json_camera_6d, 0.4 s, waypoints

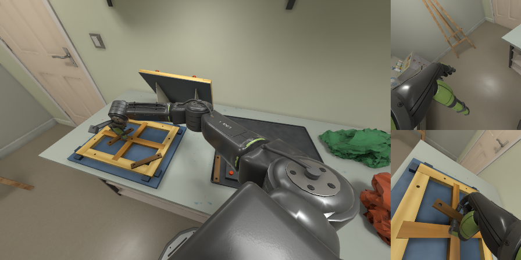R -369 35 654, 0 71 70, -81 -41 42, 11, tips 18 29 107, 18 64 108, 6 45 62, -10 43 56, -22 41 51. L -523 190 -11, 0 70 71, 96 20 -20, 96, tips 15 12 123, 21 -106 124, 4 -106 125, -13 -107 122, -28 -104 102. Base. Head -38 45. Camera 548, 0 -71 -71
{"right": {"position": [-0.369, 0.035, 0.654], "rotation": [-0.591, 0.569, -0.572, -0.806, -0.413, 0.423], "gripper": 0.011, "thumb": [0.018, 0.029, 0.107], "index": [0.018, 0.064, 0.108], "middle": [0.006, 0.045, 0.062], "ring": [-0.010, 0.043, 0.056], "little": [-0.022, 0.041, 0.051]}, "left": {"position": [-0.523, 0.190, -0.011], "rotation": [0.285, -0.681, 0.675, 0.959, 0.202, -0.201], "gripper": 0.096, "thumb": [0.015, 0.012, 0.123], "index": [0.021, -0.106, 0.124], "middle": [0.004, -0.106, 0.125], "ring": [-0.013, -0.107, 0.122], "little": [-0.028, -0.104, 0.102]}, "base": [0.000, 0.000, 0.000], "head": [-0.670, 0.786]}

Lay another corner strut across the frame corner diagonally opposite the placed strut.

{"right": {"position": [-0.381, 0.034, 0.655], "rotation": [-0.598, 0.567, -0.566, -0.801, -0.420, 0.426], "gripper": 0.000, "thumb": [0.018, 0.034, 0.104], "index": [0.019, 0.058, 0.106], "middle": [0.006, 0.045, 0.063], "ring": [-0.010, 0.043, 0.056], "little": [-0.022, 0.041, 0.051]}, "left": {"position": [-0.523, 0.190, -0.011], "rotation": [0.285, -0.681, 0.675, 0.959, 0.202, -0.201], "gripper": 0.096, "thumb": [0.015, 0.012, 0.123], "index": [0.021, -0.106, 0.124], "middle": [0.004, -0.106, 0.125], "ring": [-0.013, -0.107, 0.122], "little": [-0.028, -0.104, 0.102]}, "base": [0.000, 0.000, 0.000], "head": [-0.669, 0.786]}
